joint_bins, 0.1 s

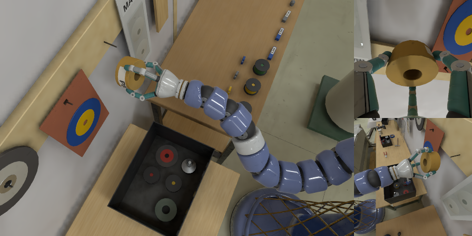R joints 8 9 -25 28 -13 -17 -108, 951 -106 563, 99 11 0, -11 95 28, 93, tips 0 -57 147, 48 25 147, -46 25 147. Torso joints 699. Camera 644 225 1284, 15 -33 -93, -90 -43 1

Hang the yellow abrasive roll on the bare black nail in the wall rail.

131 129 131 127 138 130 127 141 128 128 128 128 128 128 128 128 128 128
